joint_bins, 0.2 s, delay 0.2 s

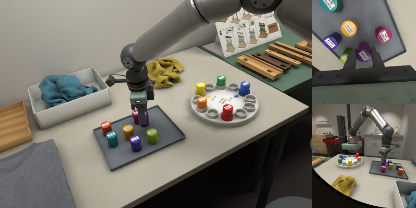R joints 39 52 -11 75 10 54 -22, 482 -453 832, -1 -1 -100, -50 -86 1, 33. Torso joints 482. Base. Camera 715 156 1361, -34 -73 -60, -87 48 -9

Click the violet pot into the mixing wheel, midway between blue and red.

131 106 127 158 126 120 121 0 128 128 128 128
